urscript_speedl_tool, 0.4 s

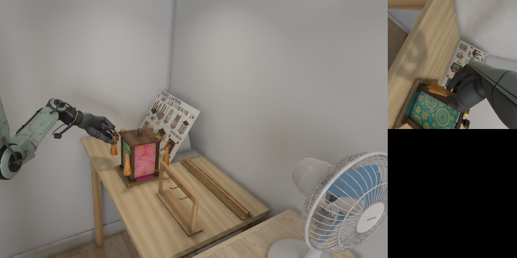R -310 518 1012, 84 50 -20, 15 14 98, 10, tips 19 39 148, 30 70 150, 8 66 150, -13 50 70. Base. Camera 660, 4 39 92, 99 -10 0

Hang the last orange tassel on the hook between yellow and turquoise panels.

speedl(in_tool([0.002, 0.001, 0.000, -0.03, 0.05, 0.04]), a=5)
rq_move(255)
set_thumb([0.000, 0.000, 0.000])
set_index([0.000, 0.000, 0.000])
set_middle([0.000, 0.000, 0.000])
set_ring([0.000, 0.000, 0.000])
set_base([0.000, 0.000, 0.000])
